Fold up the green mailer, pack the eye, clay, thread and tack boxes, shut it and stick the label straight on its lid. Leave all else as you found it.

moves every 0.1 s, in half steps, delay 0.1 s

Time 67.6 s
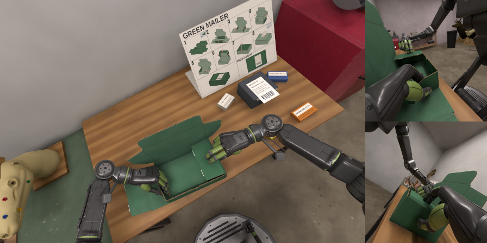C562 R503661294435572475433430474049t515516625i524579626m506580625r490540566l479539560e601636264 L451669267541582459411527465000t518457624i519444625m504448625r487453621l472450610e414627209

R496508499513500474500t500506500m500495500r500500498
R497508500514502478500t500504500i500496500m500495500r500500498l500500498
R499508502521502483500t500503500i500496500m500495500
R500510500527502491500t500503499i500495500m500495499e519482502
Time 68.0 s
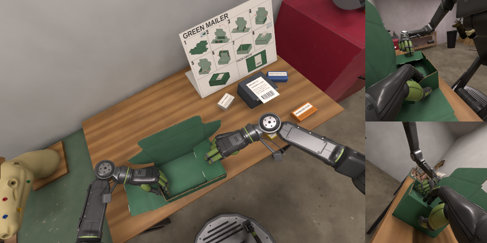C562 R503663294448584484422446469039t515522624i524576625m506576625r490540564l478539557e603631267 L451669267541582459411527465000t518457624i519444625m504448625r487453621l472450610e414627209

R500512500538504500500t500503499m500495499e525488491
R500514500545504505500t500503500i499495500m500496500e528496481
R500514503545502507500
R502512504543500510500t500503500i500495500m500498500
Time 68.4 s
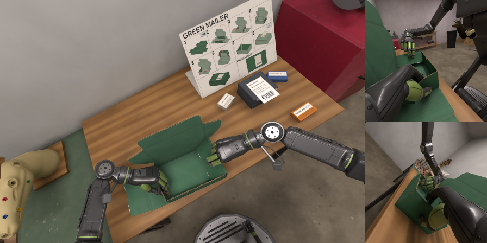C562 R503665294448585509421457456032t516525624i524574625m506571624r490540563l478539557e608629266 L451669267541582459411527465000t518457624i519444625m504448625r487453621l472450610e414627209

R502512504535500514500t500505499i500494499m500497499r500501499
R503512505523496516500t500506499i500493499m500496499l501501499
R503508505512494517500t500507499i499493499m500496500
R504506508506492518500t500506499i499493499m500496500r500500499
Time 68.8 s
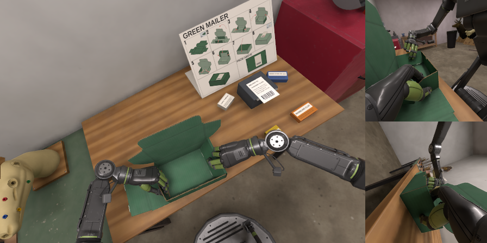C562 R503667295439575526427459446026t516529623i524571625m506568624r490541562l479540556e611631260 L451669267541582459411527465000t518457624i519444625m504448625r487453621l472450610e414627209

R502506507503492515500t500507498i499492499m500495499l500500499
Rt501508498i499491499m500494498
R499502502499498504500t501509498i499491499m500494498r500500499
Rt501510497m500494498
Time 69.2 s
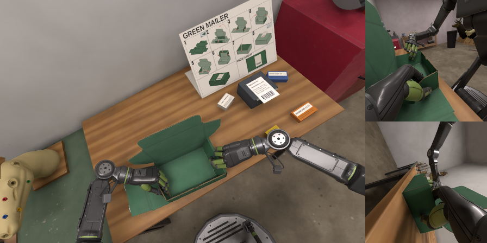C562 R504667296432569525432455442019t515532623i523567625m506565624r490541562l479540555e609635257 L451669267541582459411527464000t518457624i519444625m504448625r487453621l472450610e414627209

R499502502t502512497i500492498m500494498l500500499
Rt502514497i500491498m499493498r500501499
Rt502515496
R498504503t502516495i499490497m499492497
R498506503500498500500
R498508503501498498500t502517494i498489497m500491496r499500499l500501499
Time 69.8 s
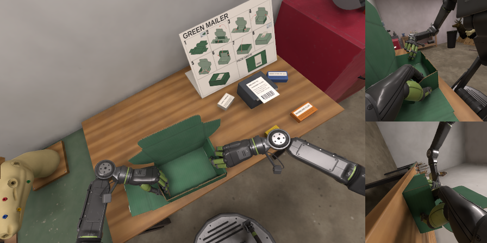C562 R504667296432569524432454442017t515533623i524566625m506564624r490542560l478540555e609635257 L451669267541582459411527464000t518457624i519444625m504448625r487453621l472450610e414627209

R496510505t503518494i498488497m500490496
R496512505501500498500
R496516505502502497500t503519493i499487496m500489495r500500499
R496518505502502494500t503520492i499486496m500488495l501500499
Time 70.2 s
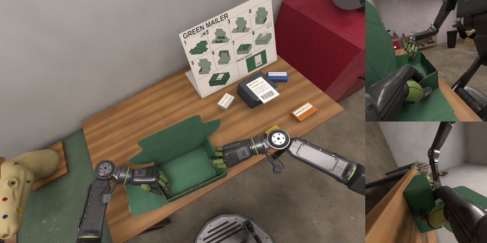C562 R504668296433570526432456442017t515533623i523567625m506564624r490542559l478541554e609635257 L451669267541582459411527464000t518457624i519444625m504448625r487453621l472450609e414627209

R496520505502504491500
R496524505503506490500t503522491i498485495r500501499
R498524503504508485500
R496524502505512481500t503523491i498483495m499487495r500501499
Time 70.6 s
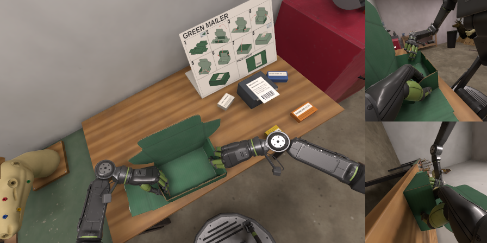C562 R504668297438573530427461444016t515535622i523567625m507565624r490542558l479541553e610634258 L451669267541582459411527464000t518457624i519444625m504449625r487453621l472450609e414627210

R494524501506514479500t504523490m499486494r500500499l500501499
R494524501507514478500t504524490i499482495m499485494e503478522
R496526502506512479500t503515495i499489497m500491497e498484522 Lt501473487r501501500l502500499
R496526502504510482500t501503499i500498500m500499500l500499501
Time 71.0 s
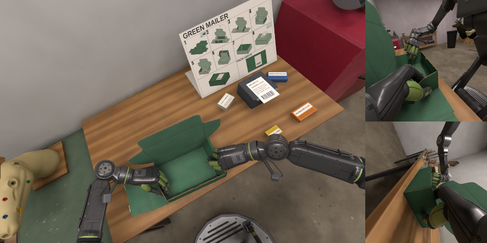C562 R504668296452578540417474450016t514535622i523567625m506564624r490542557l478542552e612628262 L451669267541582459411527464000t518457624i519444625m504449625r487453621l472450609e414627210

R498526503502508484500t500499500i500502500m500502501r500500501
R498524503503506487500t501497500i500503500m500503500
R498522503501506488500t501496500i500504500m500504500r500500502 Ll499499500
R499522502500506487500r500500502
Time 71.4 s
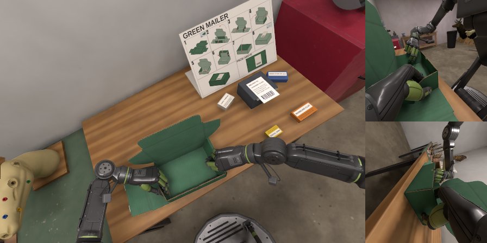C562 R503669297460580545413482454022t513533622i523571625m506569625r490542556l478541553e612628263 L451669267541581459411527464000t518457624i519444625m504448625r488453621l473451608e414627210

R499522502501506486500
R499522502501506486500
R500522503501508486500i499499499r500500503
R502522501500508487500
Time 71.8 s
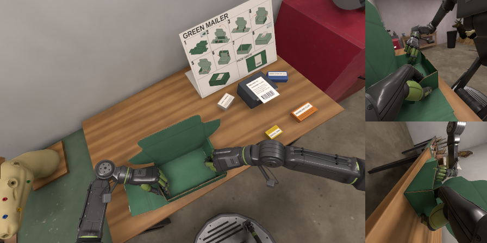C562 R503669297468581549410489458028t514530622i523574626m506571625r490542555l478541553e610629263 L451669267541581459411527464000t518457624i519444625m504448625r488453621l472450608e414627210

R500522503499506489500
R500522503i500498500r500500504
hold
Rm500498500
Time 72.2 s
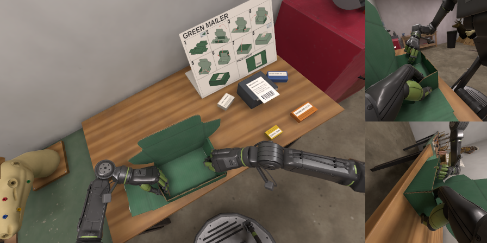C562 R504669297472582550408493461028t514530622i523574625m506572625r490542556l478541553e609631263 L451669267541581459411527464000t518457624i519444625m504448625r488453621l472450608e414627210

Ri500497500r500500505
R503520502498498496500t501498502i501501500m500501500r500498512l501498507
R502516504496496499500r500498510
R502512504495494503500t501497502i501499500m500499500
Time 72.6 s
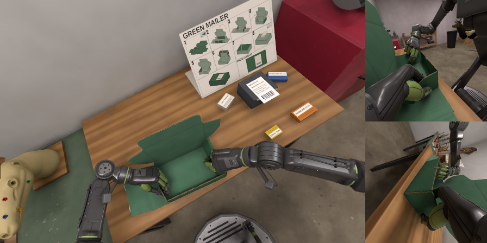C562 R504669297471581550409492460030t514529623i523575625m506572625r490540560l478539557e609630263 L451669267541581459411527464000t518457624i519444625m504448625r488453621l472450608e414627210

R501508506494490508500t502508498i500492499m500493498r500501504l501501500
R501504506493490509500t502519494i499487498m499488497r500501500l501500497
R501500506493492509500t503528489i498482496m499484495r500501498l501500497
R501498506494494508500t503525489i498485496m499486495l501500497
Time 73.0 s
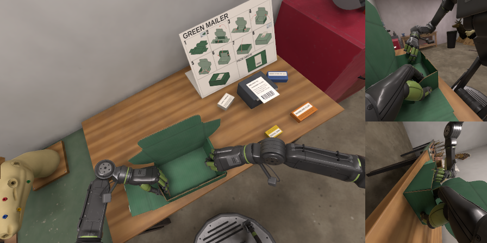C562 R503669297462581545412484454018t516535622i524570625m506567624r490541562l479539557e611627264 L451669267541581459411527464000t518457624i519444625m504448625r488453621l472450608e414627209

R499496504497496508500t503527487i498483495m500485494r500500497l501501497
R500496503498496506500t503524490i499485496m500486495
R500498500497494508500t503527488i498483495m500484494r500501497l500500498
R500500500494492511500t502521491i498486496m499486495l500500498
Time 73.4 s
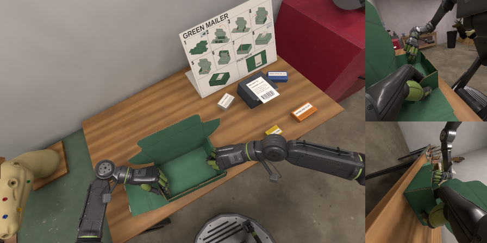C562 R504668297456580541415479452016t516536622i524569625m506566624r490541559l479540554e612626264 L451669267541582459411527464000t518457624i519444625m504448625r488453621l472450608e414627209

R502500501493488515500t502517494i499489497m499489496r499501498
R500500503494486518500r499501498l500501498 Li501516493r500502499l501499501
R500500503494488518500e494516488
R502500501495488516500t501519493i499488497m500488495r500501499l500501499
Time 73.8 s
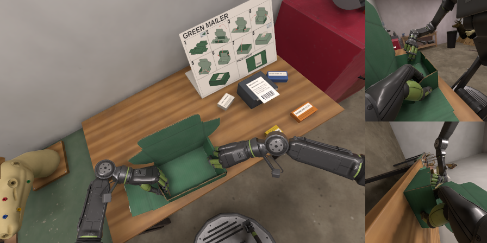C562 R504668297445576534422467446016t516536622i524569625m506566625r490542556l479540552e613628263 L451669268541582459411527464000t518456624i519444625m504448625r488453621l472449609e414627209

R500500500495490513500t501517494l500501499
R500498500495492509500 Ll501501500
Rt501520491i498486496m499486493l500501500
R497500500t502524489i498485496m499485493
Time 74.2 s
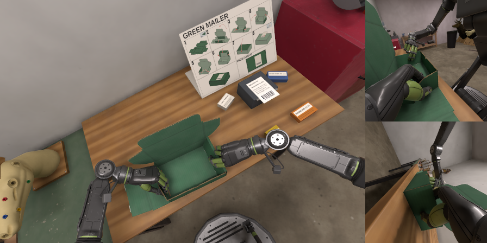C562 R504668298437573528428460443016t516536622i524568625m506566625r490543556l478541551e611631261 L451669268541582459411527464000t518456624i519443625m504448625r488453621l472449610e414627209

R498500499500498503500t502527487i498483495m499484492
hold
hold
hold
hold
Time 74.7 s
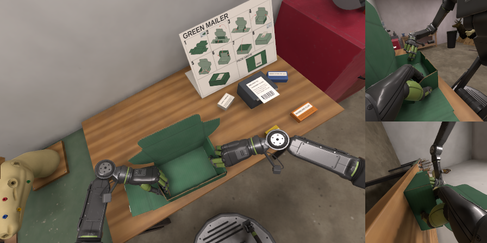C562 R504668297437573528428460443016t516536622i523568625m506566625r490543556l478542551e611631260 L451669268541582459411527464000t518456624i519443625m504448625r488453621l473450609e414627209

R497498498
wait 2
R495498496503504492500t501517493i499490497m500490495
R492498497506512482500t500503499i500498499m500498499 Li501517493l499500500
R492500497508516476500t500498500i500502500m500502500e510454536
R492500497510516475500t500498500i500503500m500503500
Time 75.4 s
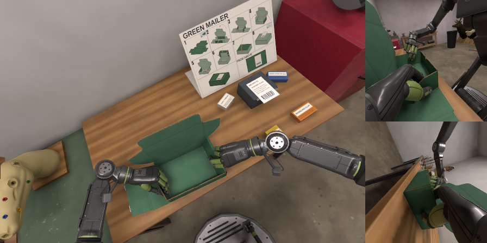C562 R504668297444576533423467446017t516535622i523568625m506565625r490543556l478542551e612628263 L451669268541582459411527464000t518457624i519444625m504448625r488453621l472450609e414627209

R491500495510518475500
R491498495511520473500i500501500m500501500
R491500498513522470500
R492500501513524467500 Ll502500500
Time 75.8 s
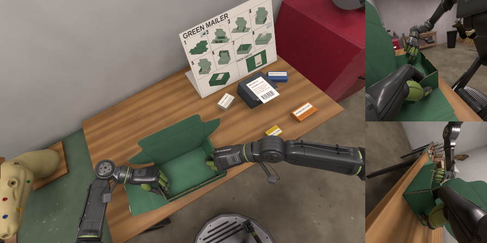C562 R503668297465582545412487455024t515531623i523572625m506569625r490543556l478542551e611622269 L451669268541582459411527464000t519456624i520443625m504448625r488453621l471450609e414627209

R493500502513524467500i500499500
R494498501512522471500t500500501i500498500m500498500r500497510l501497508
R498498503509514482500t501509498i500493499m500493498r500497508l501498507
R502500504505506491500t501519494i499489498m500489496r500499503l501499502
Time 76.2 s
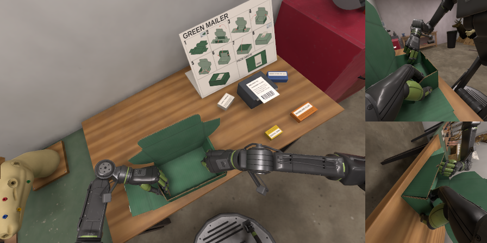C562 R503668297493582556405512470024t516531623i523572625m506569625r490542558l478541553e602630270 L451669268541582459411527464000t519456624i520443626m504448625r488453621l473450609e414627209

Rt502521492i499489497m500489495r500500497
R506502502t502523491i498488497m499486495
R508502503499500502500t502526489i498486496m499485494r500500497l501501498
R509502505499498502500t503528487i498485496m499483493l500501498
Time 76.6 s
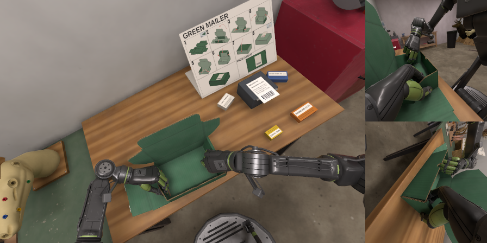C562 R503668297497581558405515473020t516534623i523570625m506568625r490540560l479540555e600631270 L451669268541582459411527464000t519456624i520443626m504448625r488454621l473450609e414627209

R508500503498496503500m500483493r500501497l500501498
R506500505498496506500t504527487i499483495m500481492l500501498
R503500502t503522490i499486496m500484494r500501498l500501498
R503498502499498504500t503524488i499486495m499483493r500501499
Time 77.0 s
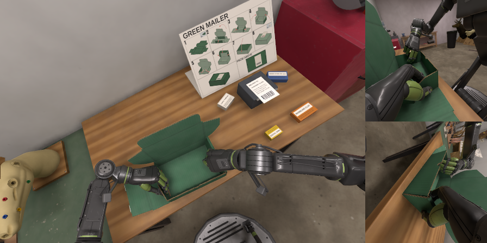C562 R504669298493582557405512470009t516540621i523565624m506564624r490542557l478541552e603629270 L451669268541582459411527464000t519456624i520443626m504448625r488454621l473450609e414627209

Ri499489496m499486494r500501499
Rt502526487i498488496m499484493
R500500500500500500500 Lt499474487i500518492
hold
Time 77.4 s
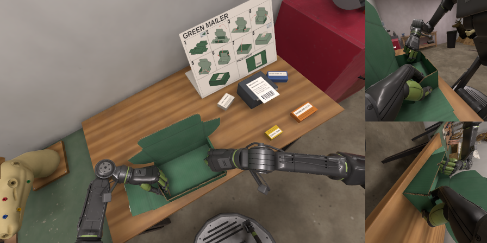C562 R504668298491582556405511469004t516541621i523561623m506561624r490543556l478542551e604628269 L451669268541582459410527465000t519456624i520443626m504448625r488454621l473450609e414627210

Rt503526487i499488496m500483492
hold
hold
R502500501495494509500
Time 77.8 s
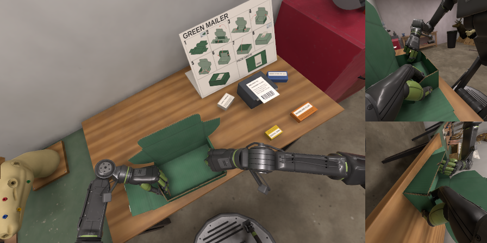C562 R504668298491582556405511469004t516542621i523561624m508561624r490543556l478542551e604628270 L451669268541582459411527464000t520456624i523443626m504449625r488454621l473450609e414627210

R503500500492488517500
R503502500489480527500
R503502500487476533500
R503502502485476532500t501527486e529474495
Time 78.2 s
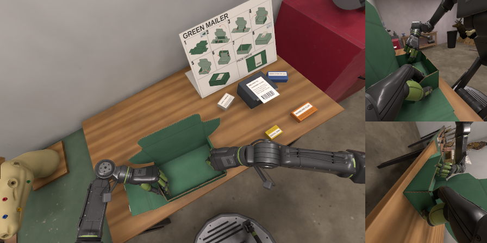C562 R504668298476583551408498461003t517541622i523560624m508560624r490543556l478542551e609624269 L451669268541582459411527464000t520456624i523443626m504449625r488454621l473450609e414627210

R502502504487480530500e515498487 Lt497474487i497519492
R500502503488482529500e506522477
R499504504489482527500
R498504503490484525500
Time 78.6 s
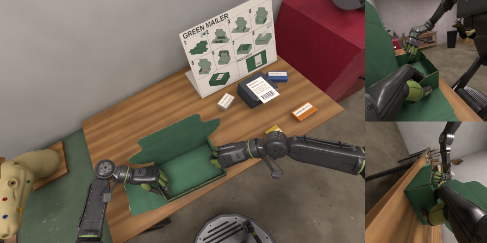C562 R505668298452579537418475448003t517542621i523560624m508560625r490543557l478542551e614622266 L451669268541581459411527464000t519456624i520444626m504449625r488454621l473450609e414627210

R497508500495488519500
R497512500
R497516500499492504500i499489497
R496518499502494501500
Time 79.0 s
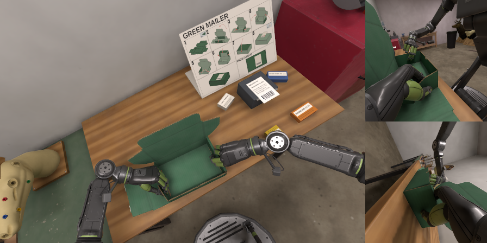C562 R504668298443575533423465447005t516540622i523560623m508558625r490543556l478542551e613626264 L451669267541581459411527464000t519456624i519443626m504449625r488454621l472450609e414627210

R496520499502498497500t504529485i499487496m497486492
R494522498503500492500
R494522498506502489500
R492522497507504488500
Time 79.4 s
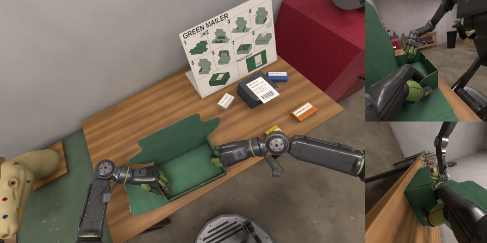C562 R505669299449578536419470449003t515542621i523560623m507560625r490543556l478542551e613623266 L451669267541581459411527464000t519456624i519443626m504449625r488454621l472450609e414627210

R491522495506504489500
R491522495503504490500
R491522495502502491500
hold
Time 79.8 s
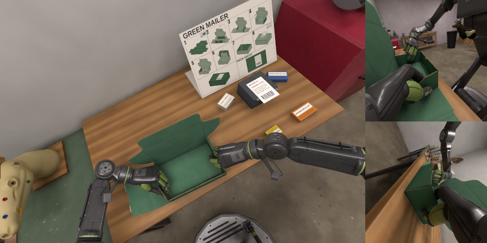C562 R505669299456580542415478452003t516542621i524560624m507561625r491543555l478542551e613621268 L451669268541581459411527464000t519456624i519443626m504449625r488454621l472450609e414627210

Lt497474487
hold
Rt503523489i498489496m499486493
R492524497t501510496i499495498m499494497
R492524497499500494500t500499500i500501500m500501500r501500500
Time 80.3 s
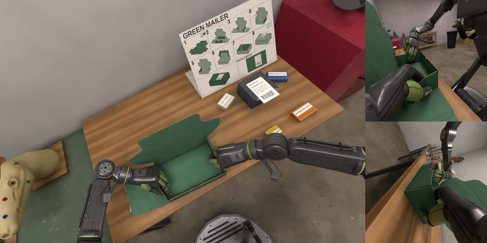C562 R505669299457580542415479452003t516542621i523560624m507561625r491543555l478542551e613621268 L451669268541581459411527464000t519456624i519443626m504449625r488454621l472450609e414627210

R491524498501500493500t500497500i500503500m500503500r500500501
R491524498502500491500t500496500i500504500m500504500r499500500
R492524497500502490500t500486502i500512501m500510500r499498503l500499503
R492524497499502489500t500482502i500510501r499498507
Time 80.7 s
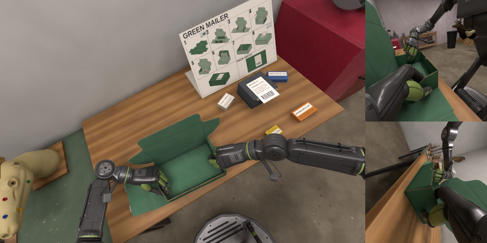C562 R504669299458580544414481452010t516538621i523563624m507564625r491542554l478542551e613621268 L451669267541581459411527464000t519456624i519443626m504449625r488454621l472450609e414627210

R495526496500504487500t500486502i500504501r499499512l501498506
R495526496501506486500t500494501i500500501m499501500
R495526496502506484500r499501511l500500503
R495526496502506484500r499500510l500500502
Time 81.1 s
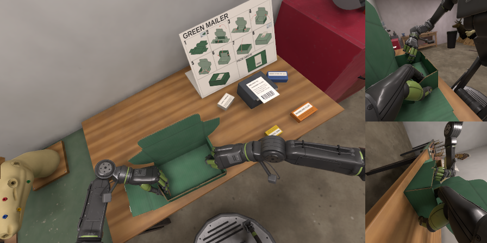C562 R504669299463580547412486455035t515522624i523572625m507572625r490539559l479539557e612622268 L451669267541581459411527464000t519456624i519443626m504449625r488454621l472450609e414627210

R497526498501506486500r499501510
R497526498499504489500r500502511
R497528498497502490500r500502511l501500501
R497528498r500503511
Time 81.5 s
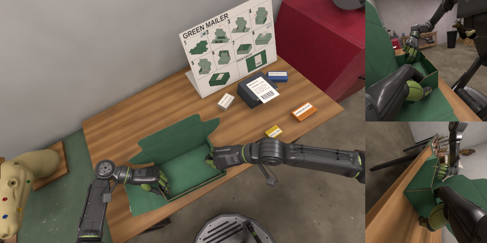C562 R504669299470581550409492458035t515522624i523572625m506572625r490538563l478539559e611624268 L451669267541581459411527464000t519456624i519443626m504449625r488454621l472450609e414627210

Rr500504511
Rr499505511
R497528498496500492500t500503500i500496500m500497500r499503508 Lt497478490i500516493m500507497
R494528498492500491500t500504500i500495500m500495500r500501503 Lt498490497i500507498m500503499r500501500
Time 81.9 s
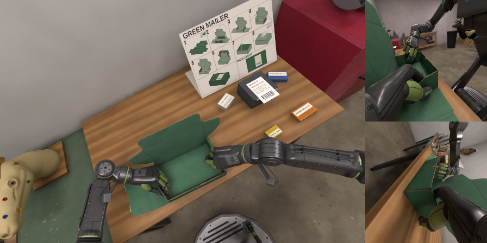C562 R505668299470581551409492459035t515522624i523572625m506572625r490539565l479539559e611624268 L451669267541581459411527464000t519456624i519443626m504449625r488454621l472450609e414627210

R492524497484498488500t500504500i500495500r500501501 L500514497t500501500i500499500m500499500r500499500l500499500
R494520498477498484500t500504500i500495500m500495500 L500510497t500502500i501497500m500497500r500497500l500498500
R496514499470498484500i500495500m500495500r500501503 L500508497t500504500i500495500m500495500r500497499l500496500
R496508499467498484500t500503500i500495500m500495500 L500506497t498515499i501486499m500485499r499480502l500480500
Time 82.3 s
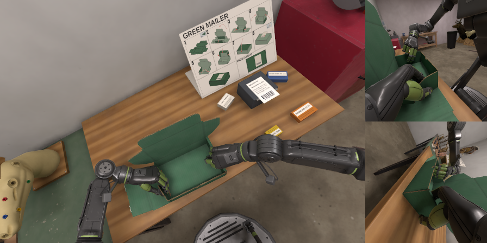C562 R504669298473586543409492459024t515526624i523566625m506566625r490540562l479540559e609623270 L451669267541581458411527464000t519459625i519441626m504447625r488453621l472449609e414627210

R496504502465500483500t499503500i500495500m500495500 L500502497t497519499i501484499m500487499r499476502l502476499
R496502502464500484500t499504500i500495500m500495500 L500500497t497515500i502492500m500487500r500482501l503478498
R497498500464498484500t500504500i500494500m500495500r500500503 L500498497r501492499l501492499
R498496499465498486500t500504500i500494500m500495500 L501494498500498500500l499500500
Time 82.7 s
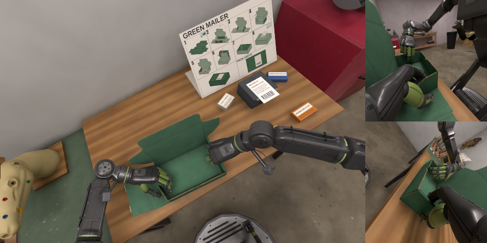C562 R504668297481596521409491460014t515530624i524559626m506560625r490540563l479540559e603622275 L451668267541580457411526463031t516476624i520427625m504432625r487430622l473426609e414627210

R498496499469498488500t500504500i500494500m500495500 L501490498503496502500i500501500l499503501
R500496497476500492500t500504500i500499499m500500499 L500484497512490507500
R501496496485500493500t500503499i499496498m500498498 L498476499520486513500
Rt502511496i498493497m500495497r500501500l500500498 L497470498529484518500
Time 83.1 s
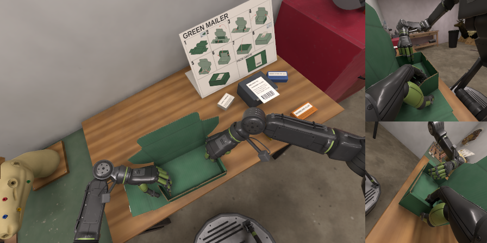C562 R504667297488599500408489462008t515533625i524555626m506556626r490540564l479539559e598622279 L451667268541583461411525461035t515478624i521428626m504429625r488428621l472426609e411627206

Rt503517493i498490496m500491496r500500497 L497466500535482520500e461486439
Rt503519493i498489496m499491496r500500497l501500497 L497460500541484519500
Rm499492497r500500497 L496454502542490518500
Rr500500497l501501498 L495448506538494517500
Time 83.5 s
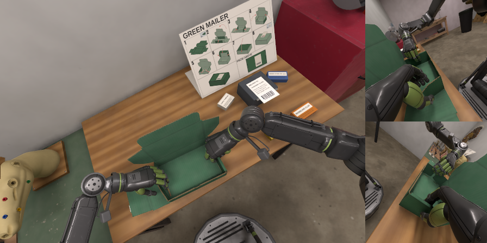C562 R504667297490599497408490462004t515534624i524554625m506554624r490540562l479540557e597622279 L449660269531594488413523457035t515478624i521428626m504429625r488428621l472426609e403624193

Rl500500498 L497446508532498515500
Rr500501497l500500498 L497452508523500510500
L497462508513500505500
Rt503519493r500501498l500501498 L498476503
